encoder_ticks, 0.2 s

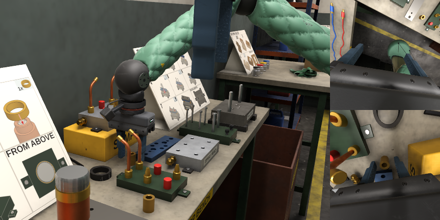R joints 124 15 -127 98 -58 62 -16, 760 44 26, 0 0 -100, 99 -17 0, 48. L joints 148 73 -109 116 -58 116 -133, 514 453 351, 0 0 -100, 0 -100 0, 110. Torso joints 505. Camera 465 835 403, 25 -93 -28, -96 -27 4
3456,2217,602,3161,1390,2759,1862,48,3733,2881,812,3363,1386,3365,535,110,505

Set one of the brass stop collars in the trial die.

3456,2217,602,3160,1391,2760,1861,8,3733,2880,811,3363,1386,3365,535,110,505
